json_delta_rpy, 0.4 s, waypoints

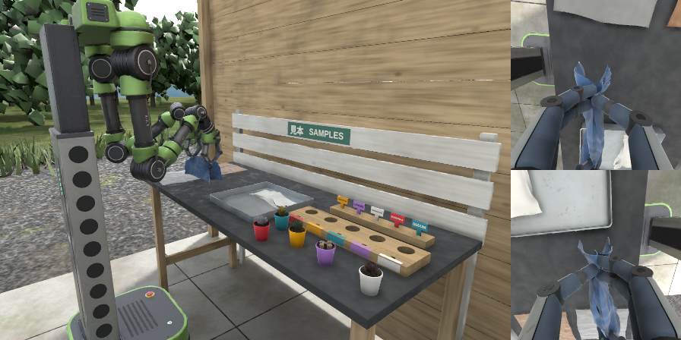R 435 -88 975, 0 0 -100, -100 0 0, 0, tips 0 -5 141, 12 7 144, -12 7 144. L 428 87 977, 0 0 -100, 100 0 0, 0, tips 0 3 141, 12 -7 146, -12 -11 144. Base. Camera -290 -1423 1320, 57 78 -25, 81 -59 -1

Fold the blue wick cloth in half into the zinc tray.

{"right": {"position": {"x": 0.3, "y": -1.5, "z": -0.3}, "rotation": {"roll": 0.0, "pitch": -0.2, "yaw": 0.0}, "thumb": {"thumb_x": 0.0, "thumb_y": 19.6, "thumb_z": -11.9}, "index": {"index_x": 0.0, "index_y": -16.8, "index_z": -8.9}, "middle": {"middle_x": 0.0, "middle_y": -17.8, "middle_z": -9.0}}, "left": {"position": {"x": 0.4, "y": -1.0, "z": 0.0}, "rotation": {"roll": 0.2, "pitch": 0.0, "yaw": 0.0}, "thumb": {"thumb_x": 0.0, "thumb_y": -18.7, "thumb_z": -11.3}, "index": {"index_x": 0.0, "index_y": 22.8, "index_z": -12.1}, "middle": {"middle_x": 0.0, "middle_y": 14.9, "middle_z": -7.0}}, "base": {"forward": -25.2, "left": -102.6, "turn_left": 0.0}}
